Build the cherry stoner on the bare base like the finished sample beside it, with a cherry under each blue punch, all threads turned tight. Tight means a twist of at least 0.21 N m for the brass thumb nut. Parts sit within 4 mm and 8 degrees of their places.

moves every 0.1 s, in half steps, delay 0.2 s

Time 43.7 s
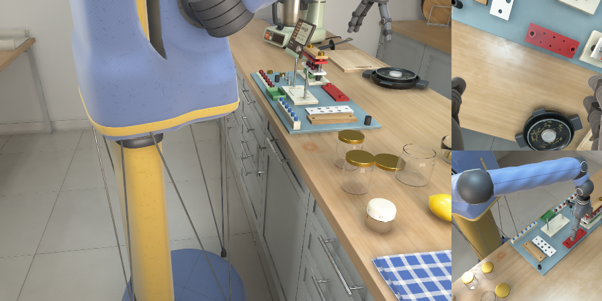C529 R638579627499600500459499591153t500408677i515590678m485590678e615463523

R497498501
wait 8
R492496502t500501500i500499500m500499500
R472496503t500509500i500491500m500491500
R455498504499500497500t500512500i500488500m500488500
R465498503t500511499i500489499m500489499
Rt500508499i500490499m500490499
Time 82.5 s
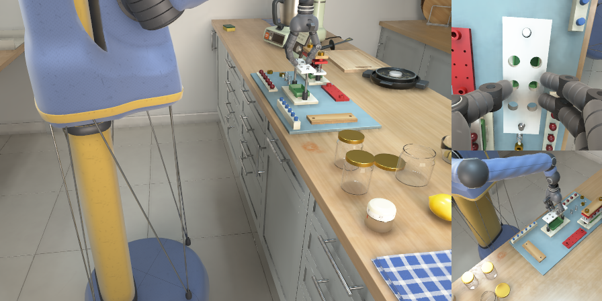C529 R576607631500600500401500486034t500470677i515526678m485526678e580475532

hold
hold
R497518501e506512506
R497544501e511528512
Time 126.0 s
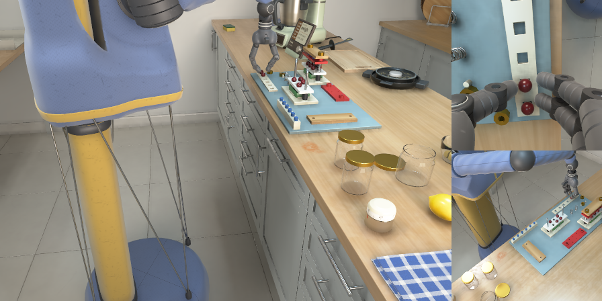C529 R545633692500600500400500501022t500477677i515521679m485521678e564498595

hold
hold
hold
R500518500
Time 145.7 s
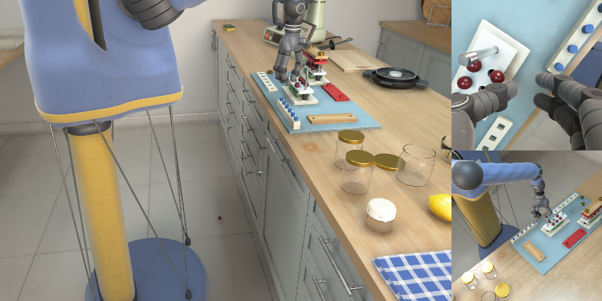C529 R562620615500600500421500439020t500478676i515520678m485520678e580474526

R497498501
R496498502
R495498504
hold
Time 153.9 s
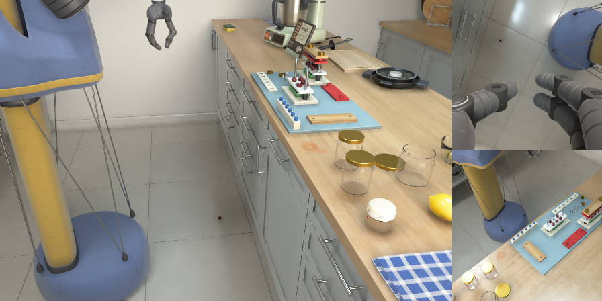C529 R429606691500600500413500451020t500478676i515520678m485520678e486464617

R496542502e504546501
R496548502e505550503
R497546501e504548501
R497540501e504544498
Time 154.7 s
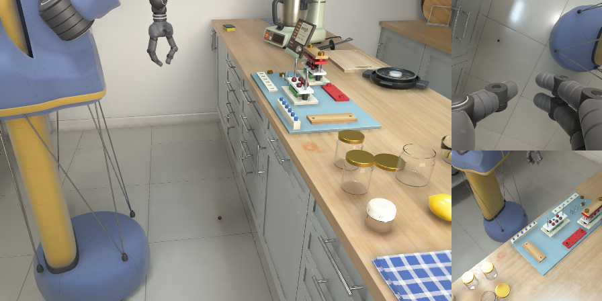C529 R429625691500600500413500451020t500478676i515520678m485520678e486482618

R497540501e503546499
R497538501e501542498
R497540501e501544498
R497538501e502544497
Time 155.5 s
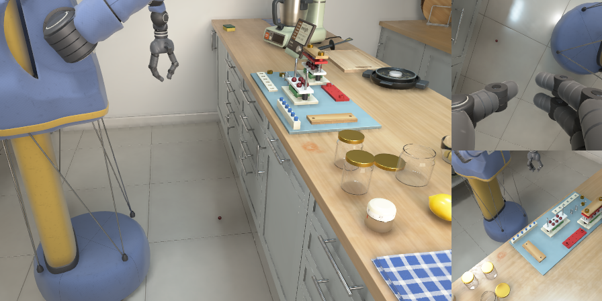C529 R429644690500600500413500451020t500478676i515520678m485520678e486502618

R497536501e502542497
R497536501e502542497
R497542501e504546498
R499540502e504546498
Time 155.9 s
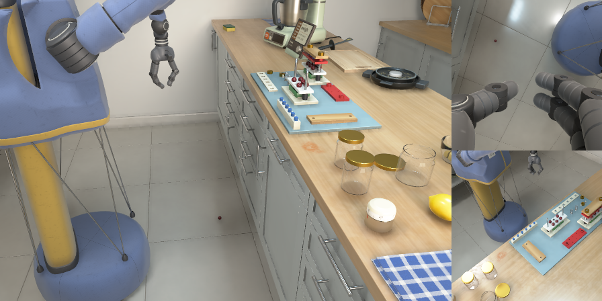C529 R429652691500600500413500451020t500478676i515520678m485520678e486508617

R499538502e502542497
R497540501e501544498
R497542501e503548499
R497540501e504546498
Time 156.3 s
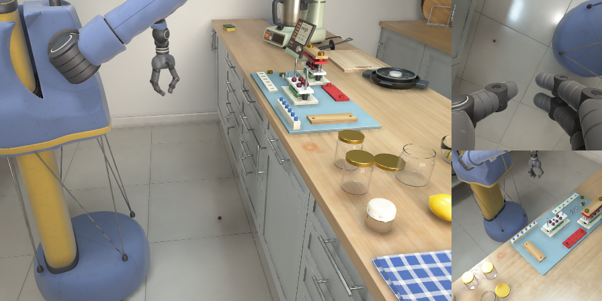C529 R429661691500600500413500451020t500478676i515520678m485520678e486518617

R497536501e502542497
R497538501e502542497
R497540501e504544498
R497538501e504542498
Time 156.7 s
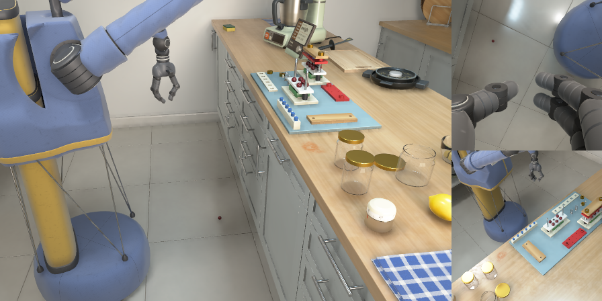C529 R429671691500600500413500451020t500478676i515520678m485520678e486529617

R497536501e502542497
R499540502e502544497
R499542502e503546499
R497538501e504544498
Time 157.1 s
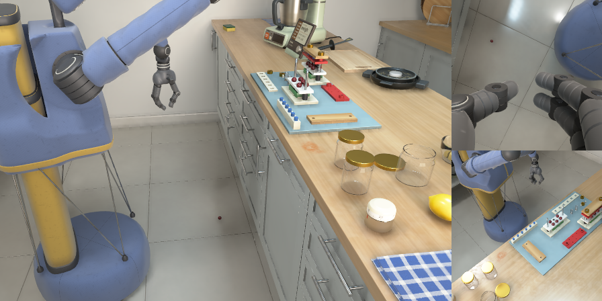C529 R429680691500600500413500451020t500478676i515520678m485520678e486538617

R497536501e502542497
R497540501e502544497
R497544501e503548499
R497542501e503546499
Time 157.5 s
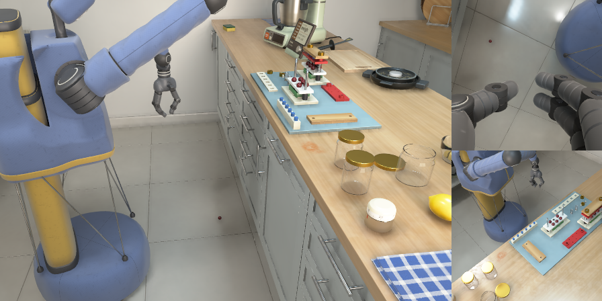C529 R429689691500600500413500451020t500478676i515520678m485520678e486547617

R500538500e502542497
R500534500e501540496
R497528501e500536493
R497522501e501530496
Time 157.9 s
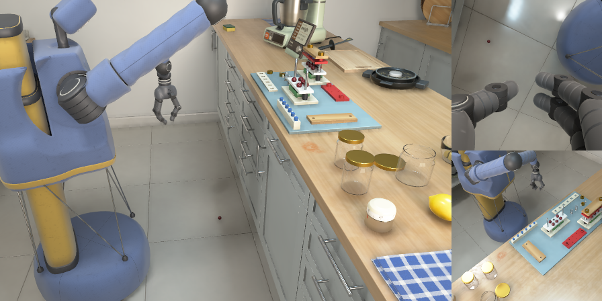C529 R429698691500600500413500451020t500478676i515520678m485520678e486556617

R497514501e502522497
R499508502e503514499
R499504502
hold
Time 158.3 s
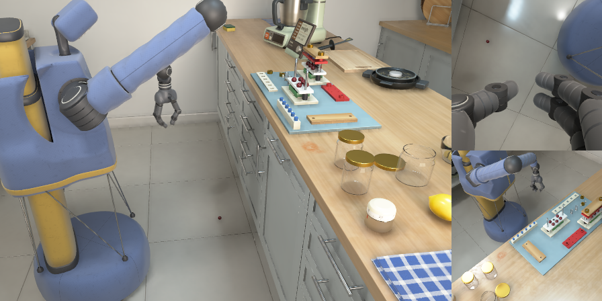C529 R429702691500600500413500451020t500478676i515520678m485520678e486560616

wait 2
R497502501
R497510501e501516498
R497522501e502526497
R498532499e502536497
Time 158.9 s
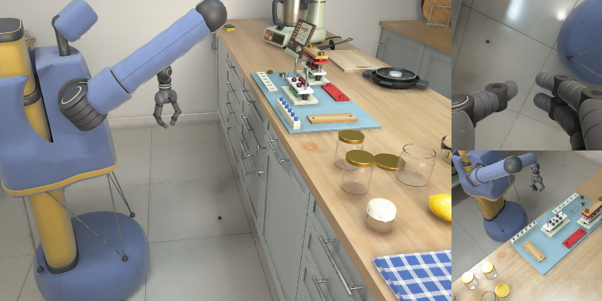C529 R429703691500600500413500451020t500478676i515520678m485520678e486562617

R500538500e503542499
R499548502e505552503
R499550502e505552503
R497544501e503548502
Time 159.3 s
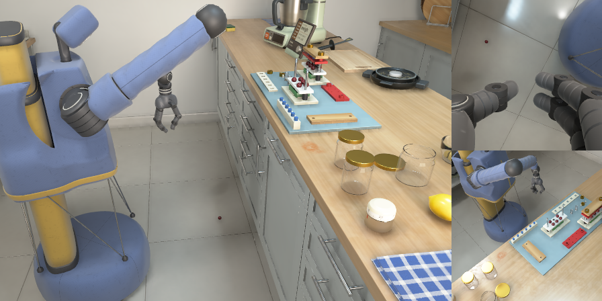C529 R429711691500600500413500451020t500478676i515520678m485520678e486570617

R497538501e503544499
R497536501e501540498
R497538501e501542498
R497540501e503544499
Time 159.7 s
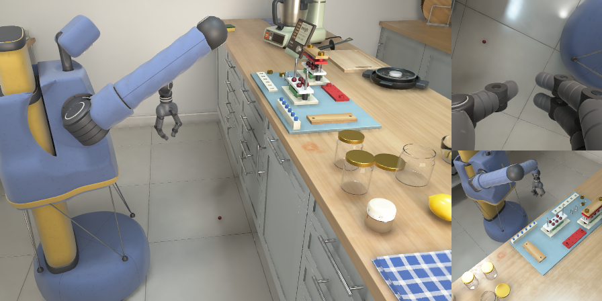C529 R429720691500600500413500451020t500478676i515520678m485520678e486578617

R500538500e504544498
R500534500e502540497
R497536501e501542498
R497540501e503544499
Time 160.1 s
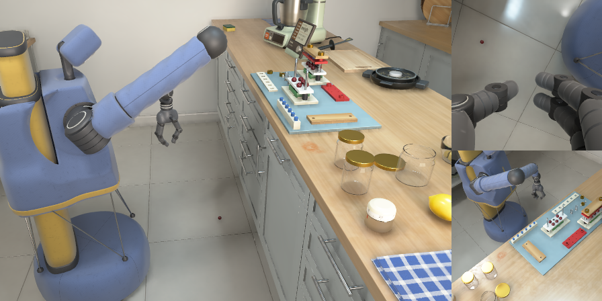C529 R429730691500600500413500451020t500478676i515520678m485520678e486588617

R499540502e503544499
R499536502e501542498
R498538499e502542497
R498540499e503544499
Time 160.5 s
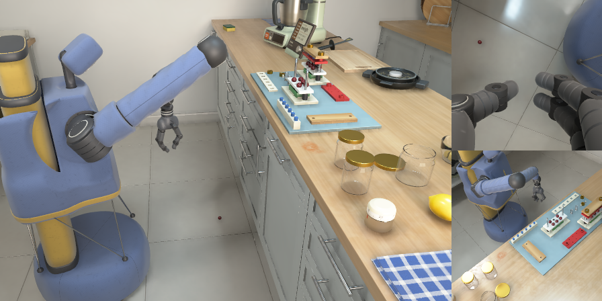C529 R429739691500600500413500451020t500478676i515520678m485520678e486597617

R497536501e503542499
R499536502e501542498
R499532502e501540496
R498526499e500534493
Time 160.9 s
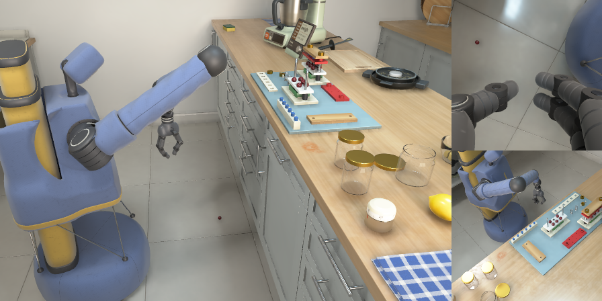C529 R429746691500600500413500451020t500478676i515520678m485520678e486604617

R498514499e499522494
R499506502
hold
hold
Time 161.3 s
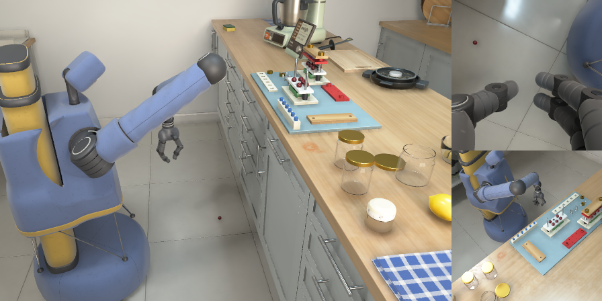C529 R429752691500600500413500451020t500478676i515520678m485520678e486611616

hold
hold
R513520506t500496500i500504500m500504500
R529546514500502500500
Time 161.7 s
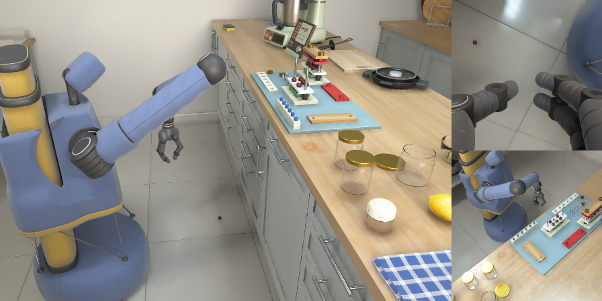C529 R429752691500600500413500451020t500478676i515520678m485520678e486611617

R545570522500504500500m500504500
R553584528501504498500i500502500e528566523
R559590531501504498500e525568524
R560592532501504498500e525574524
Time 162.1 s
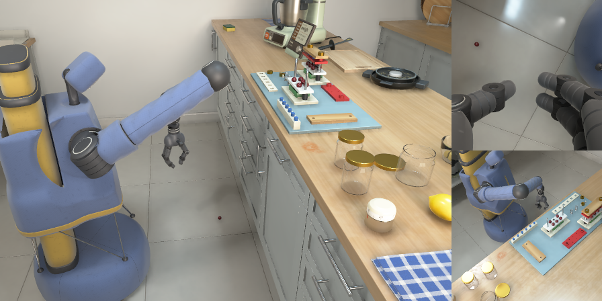C529 R439767695500600499412499453028t500474676i515524678m485524678e491622620

R561592531501504498500e525574521
R560592529501504498500e521570519
R561594531503504499500e518574519
R561592531501504498500
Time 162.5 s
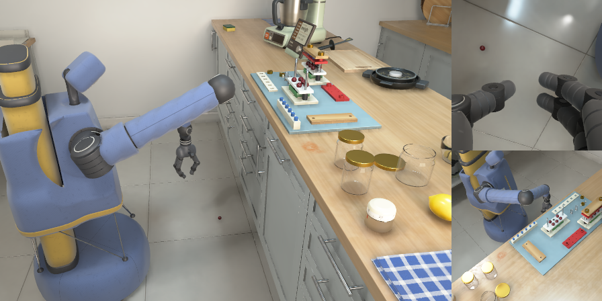C529 R452788702499600499411499455029t500474676i515525678m485525678e495638626

R561590531502504497500
R560594532502504497500
R561592531501504498500e506578523
R561592531503504499500e502572523
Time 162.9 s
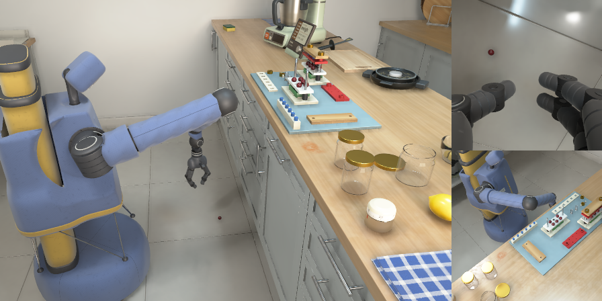C529 R466809708500600499409499458029t500474676i515525678m485525678e498654630

R560592532503504499500e501578524
R561592531501504498500e500582522
R558594528502504497500e496582524
R552598527e493592522
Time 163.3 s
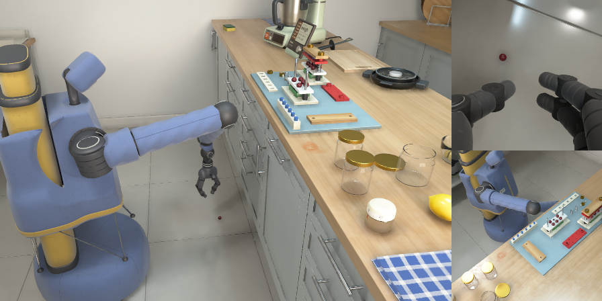C529 R479830715499600499408499461029t500474676i515525678m485525678e498671636

R543598526
R534600517e500636488
R526574515e501620479
R517560507501502498500e493574493
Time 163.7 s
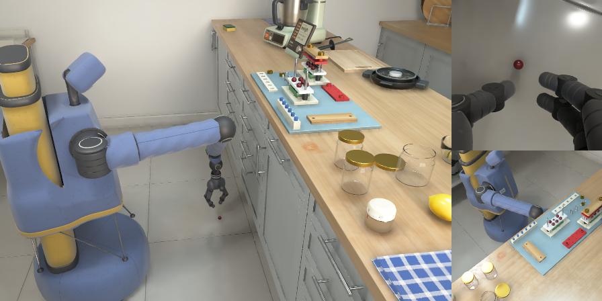C529 R489852720500600499408499462029t500474677i515525678m485525678e497693638

R507528507e491530506
hold
hold
hold
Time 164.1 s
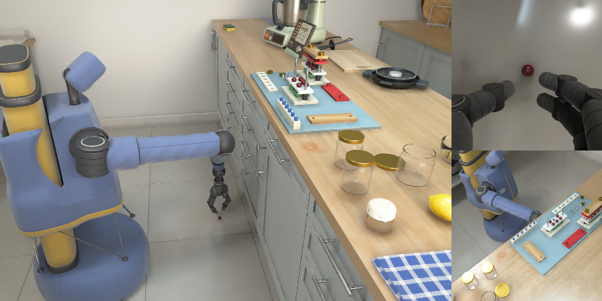C529 R492860721500600500407500462029t500474676i515525678m485525678e496703638

hold
hold
R503496499
R504496498
hold
